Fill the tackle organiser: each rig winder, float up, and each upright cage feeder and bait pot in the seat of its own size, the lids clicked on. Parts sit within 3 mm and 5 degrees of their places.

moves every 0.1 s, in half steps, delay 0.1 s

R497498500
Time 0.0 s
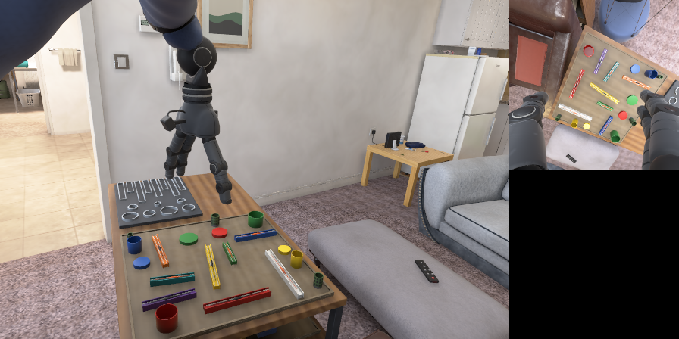C520 R470571423500600500429500570152t500408677i515590678m485590678e478464316

B500502506
B501508520
B502516538
B502522551
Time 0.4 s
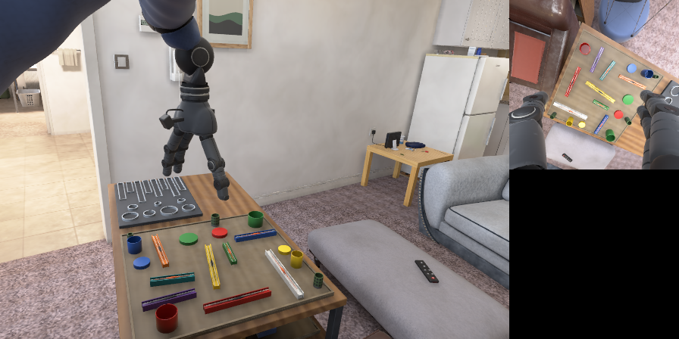C520 R466571431500600501426499567152t500408677i515590678m485590678e479464322

B502525558
B502524558
B501521551
R500496493 B501515535
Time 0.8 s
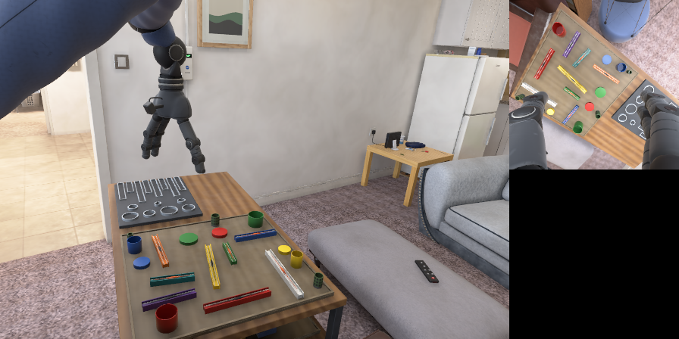C520 R446571464500600500416500554152t500408677i515590678m485590678e477464356

B501507516
hold
hold
hold
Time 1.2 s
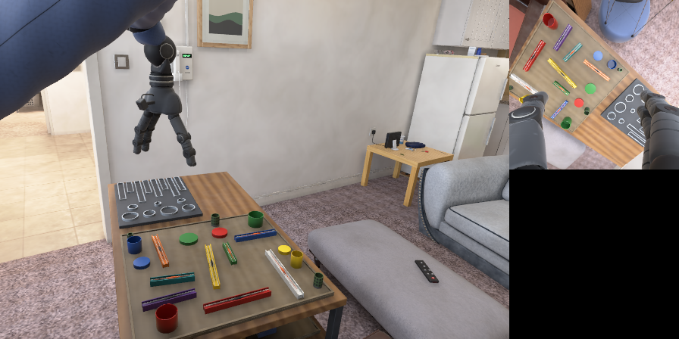C520 R440571471500600500414500550152t500408677i515590678m485590678e475464368

hold
hold
hold
hold
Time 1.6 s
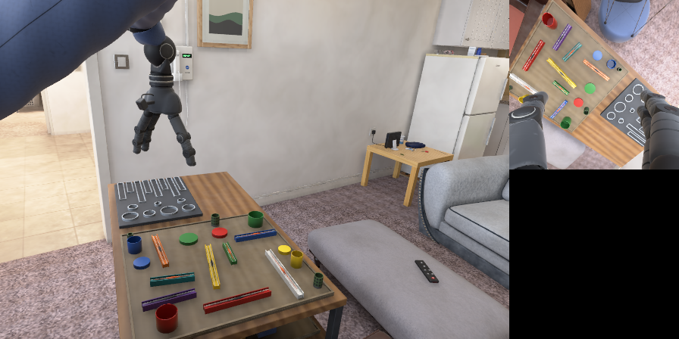C520 R440571471500600500413500550152t500408677i515590678m485590678e474464369

hold
R497492499
R496482500e503488501
R496470500e504474500
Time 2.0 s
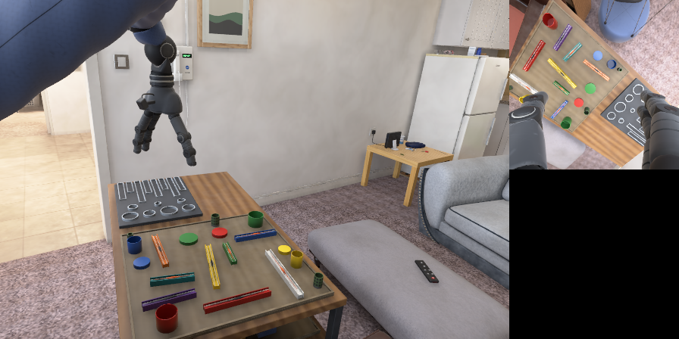C520 R440571471500600500414500550152t500408677i515590678m485590678e474464369

R496458500e504464500
R497452499e504462498
R497444499e503458496
R497442499e501458497
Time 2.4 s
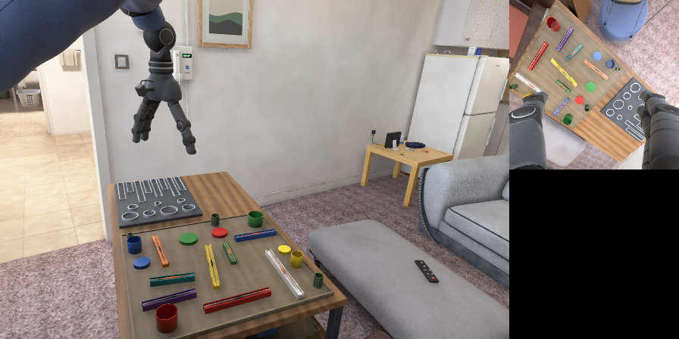C520 R440562471500600500414500550152t500408677i515590678m485590678e474456369

R497452499e504462498
R496454500e504462498
R496456500e504462500
R497456499e504462498
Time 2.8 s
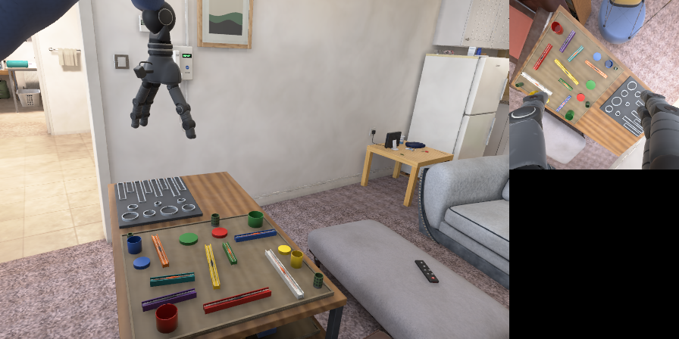C520 R440552471500600500414500550152t500408677i515590678m485590678e474447369

R497454499e504462498
R497452499e504462498
R496452500e504462498
R495458498e504464500
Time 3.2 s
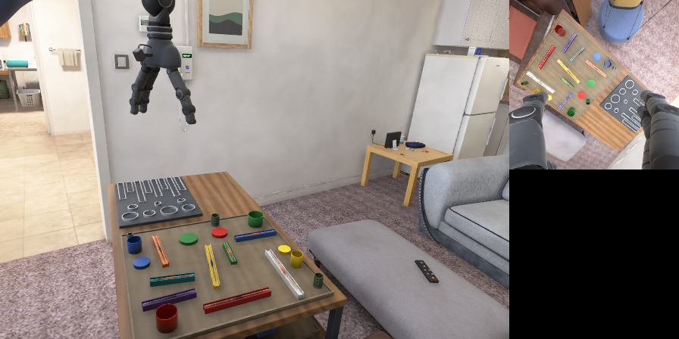C520 R440542471500600500414500550152t500408677i515590678m485590678e474437369

R497456499e504462498
R497456499e504462498
R497454499e504462498
R495456498e504464500
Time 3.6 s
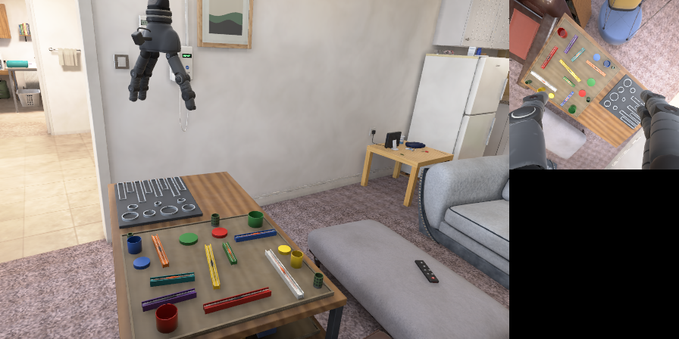C520 R440533471500600500414500550152t500408677i515590678m485590678e474428369

R496454500e504462498
R497454499e504462498
R497460499e504464500
R495470498e507470501
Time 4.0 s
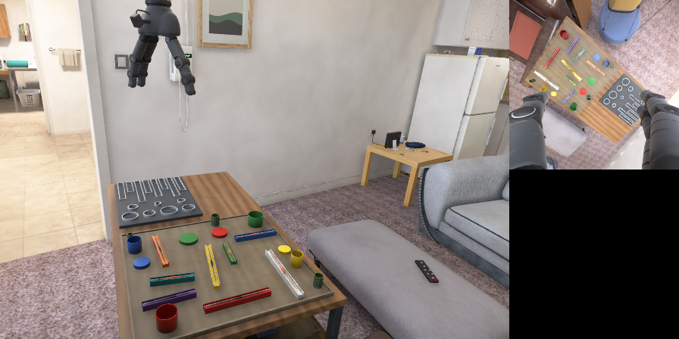C520 R440524471500600500414500550152t500408677i515590678m485590678e474419369

R496482500e507482501
R497492499
hold
hold
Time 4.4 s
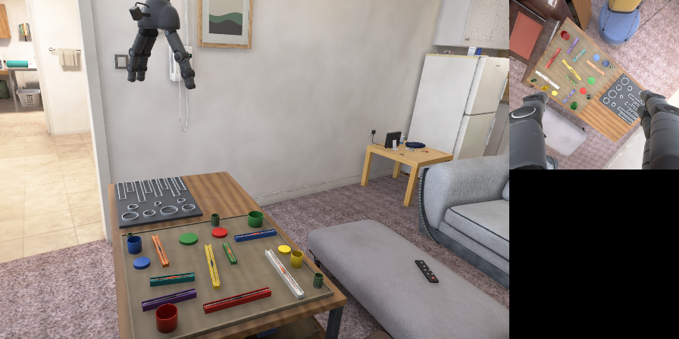C520 R440522471500600500414500550152t500408677i515590678m485590678e475414369

hold
hold
R501504502t500507500i500494500m500494500
R508512507t500512500i500488500m500488500
R518520513t500511500i500489500m500489500
